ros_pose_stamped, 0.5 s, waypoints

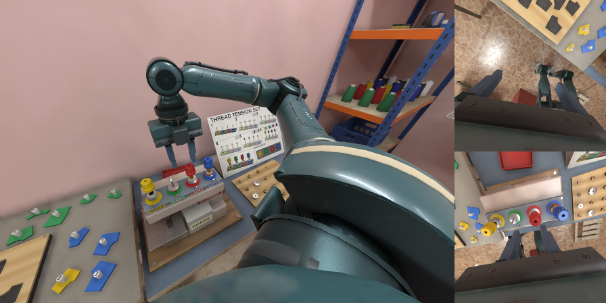R 377 -238 1070, -1 0 -100, -35 -94 0, 41. L 323 330 1112, 0 0 -100, 0 -100 0, 110. Base. Head -51 37. Camera 84 -67 1339, 50 -62 -60, -78 -63 0
right_pose: {position: {x: 0.3767, y: -0.2384, z: 1.0704}, orientation: {x: -0.984, y: 0.176, z: 0.004, w: 0.001}}
right_gripper: {position: 0.0409}
left_pose: {position: {x: 0.3232, y: 0.3296, z: 1.1117}, orientation: {x: -1.000, y: 0.000, z: 0.000, w: 0.000}}
left_gripper: {position: 0.1100}
base: {forward: 0.0000, left: 0.0000, turn_left: 0.000}
head: {pan: -0.890, tilt: 0.647}

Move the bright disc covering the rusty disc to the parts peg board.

right_pose: {position: {x: 0.4016, y: -0.1994, z: 1.0273}, orientation: {x: -0.984, y: 0.177, z: 0.002, w: 0.004}}
left_pose: {position: {x: 0.3231, y: 0.3295, z: 1.1118}, orientation: {x: -1.000, y: 0.000, z: 0.000, w: 0.000}}
head: {pan: -0.888, tilt: 0.647}
